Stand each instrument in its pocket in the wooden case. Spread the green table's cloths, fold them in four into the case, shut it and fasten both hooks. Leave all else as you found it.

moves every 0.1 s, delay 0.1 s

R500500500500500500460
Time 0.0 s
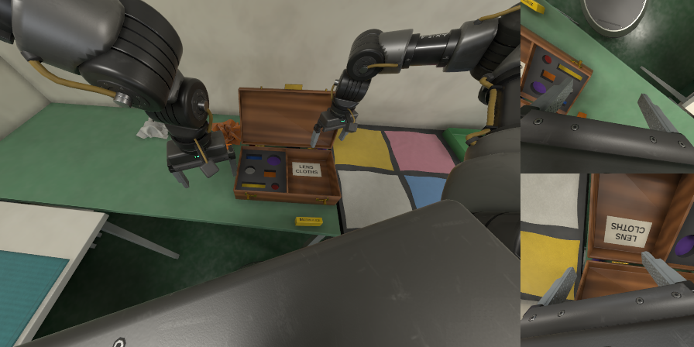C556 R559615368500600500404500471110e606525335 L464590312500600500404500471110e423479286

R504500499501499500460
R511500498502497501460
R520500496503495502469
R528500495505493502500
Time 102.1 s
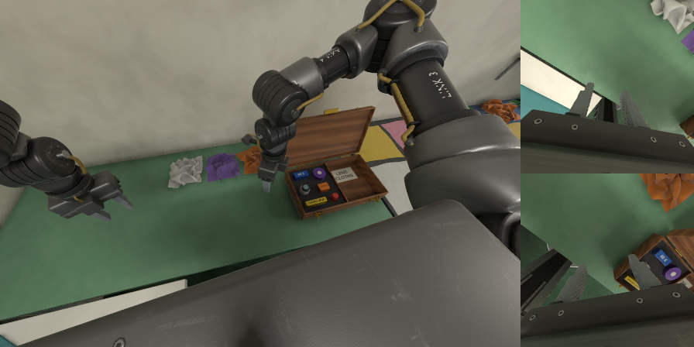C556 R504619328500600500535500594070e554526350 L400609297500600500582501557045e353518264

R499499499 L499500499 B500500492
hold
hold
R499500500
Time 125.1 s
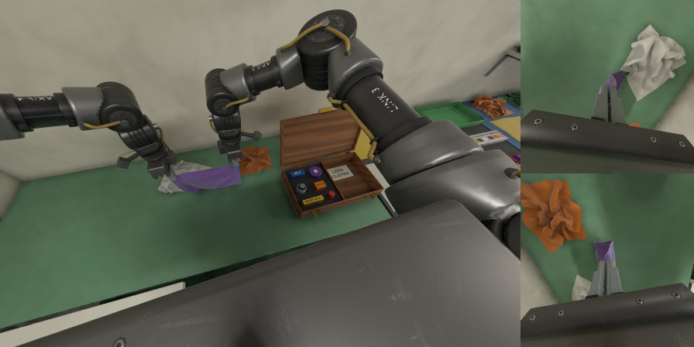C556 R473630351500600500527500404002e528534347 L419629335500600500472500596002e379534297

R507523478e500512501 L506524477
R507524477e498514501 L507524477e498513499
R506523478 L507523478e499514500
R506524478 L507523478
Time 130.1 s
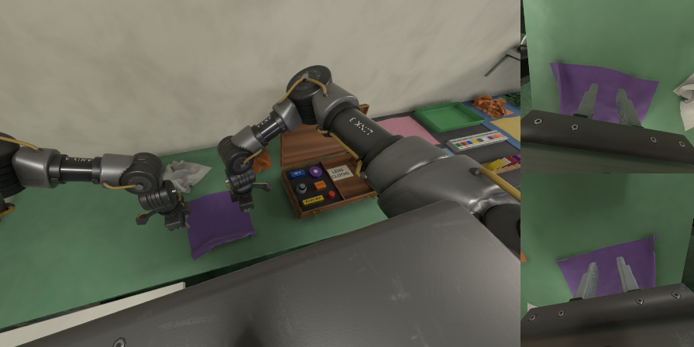C556 R481657322500600500527500404032e527555346 L427657306500600500471500596032e376555296

R495502512500511500500 L496502512500489500500
R494502516500514500500 L495502516500486500500
R493503518500515500500e497501499 L495503518500485500500
R493503519500516500500 L495503518500484500500
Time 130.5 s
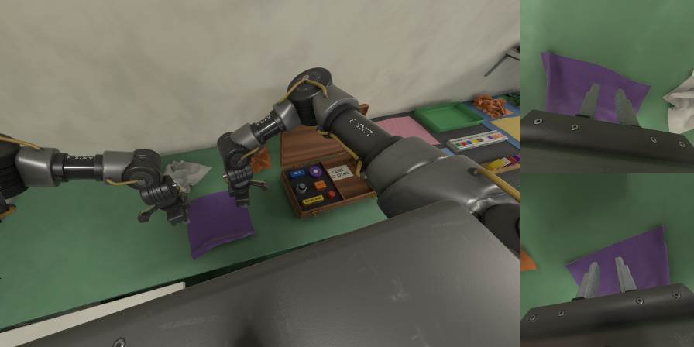C556 R479658327500600500512500401028e527557346 L425657311500600500456500590028e376555296

R492502519500516500500 L494503518500484500500
R492502519500517500500 L494503519501484500500e503501502
R492503519501517500500 L495503519501484500500
R493503518501516500500 L494503519500484500500
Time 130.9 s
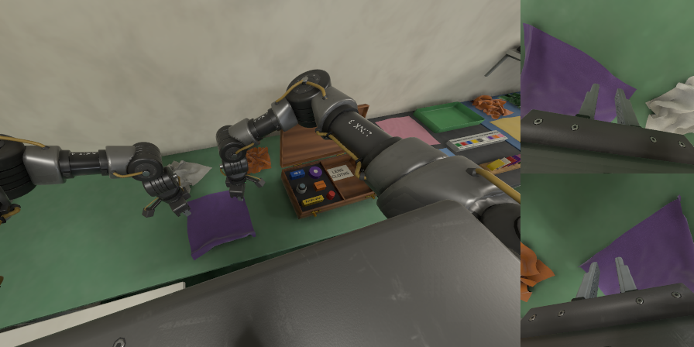C556 R476659335500600500488500401028e527558346 L423659319500600500437500577028e377557296

R493503519500516500500 L494503519500483500500
R492503519500516500500 L494503518500483500500
R493505518500516500500 L495505517500485500500
R494512514500512500500 L496513514500488500500
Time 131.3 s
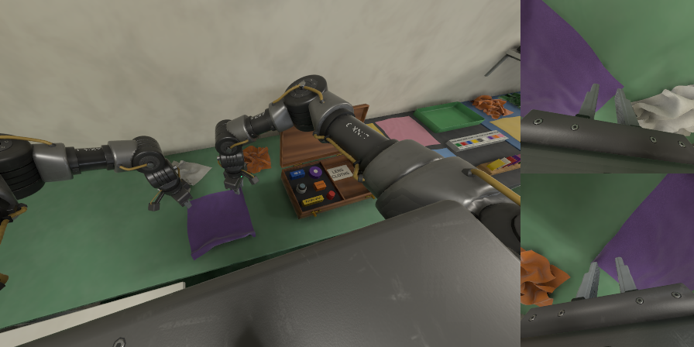C556 R473660343501600500464500407028e525560345 L420660327500600500420500559028e379558297

R496520509500508500500 L497520510501492500500
R498521505501504500500 L498521504501496500500
R500518501 L499517501
R500510500 L501510500
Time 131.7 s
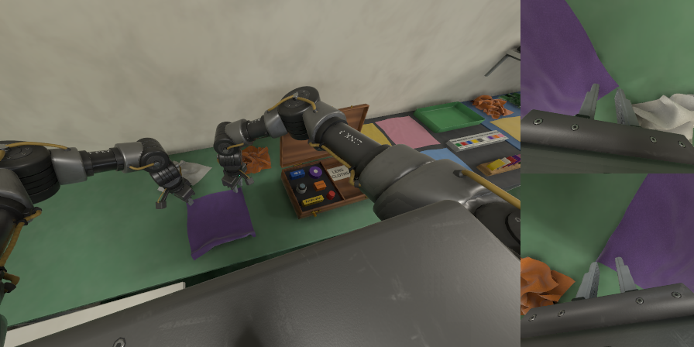C556 R471667348501600499452500412028e522566343 L419667331500600500413500549028e381564297

hold
hold
L500500499
R500500500
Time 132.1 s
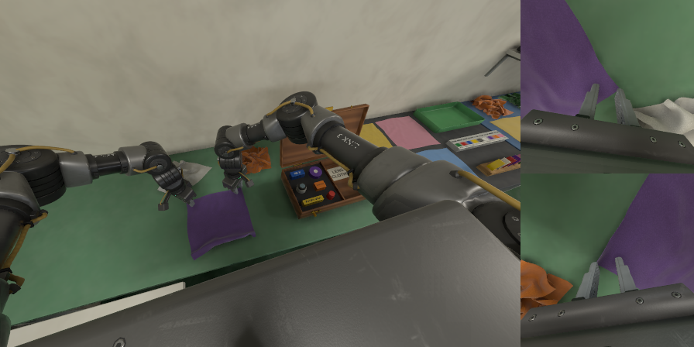C556 R471670348501600500452500412028e522568342 L419670332500600500413500549028e382566298

R500504499500501501500 L500504499
R499507498 L500507500499499500500
R500508499 L500507500e504502502
R500506500 L500505500
